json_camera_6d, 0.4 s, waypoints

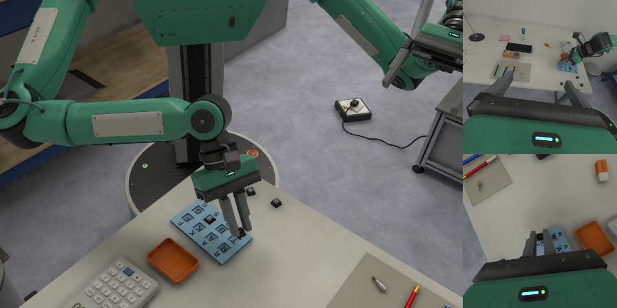R 16 132 788, 26 94 22, -87 33 -37, 14. L 321 -104 734, -58 81 -14, -74 -44 51, 110. Camera 692, 2 -73 -68
{"right": {"position": [0.016, 0.132, 0.788], "rotation": [0.416, 0.092, -0.905, -0.870, 0.328, -0.367], "gripper": 0.014}, "left": {"position": [0.321, -0.104, 0.734], "rotation": [-0.351, -0.398, -0.847, -0.738, -0.439, 0.512], "gripper": 0.110}}

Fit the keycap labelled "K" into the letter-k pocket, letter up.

{"right": {"position": [-0.056, 0.116, 0.818], "rotation": [0.573, 0.024, -0.819, -0.733, 0.461, -0.500], "gripper": 0.012}, "left": {"position": [0.321, -0.104, 0.734], "rotation": [-0.353, -0.398, -0.847, -0.738, -0.438, 0.513], "gripper": 0.110}}
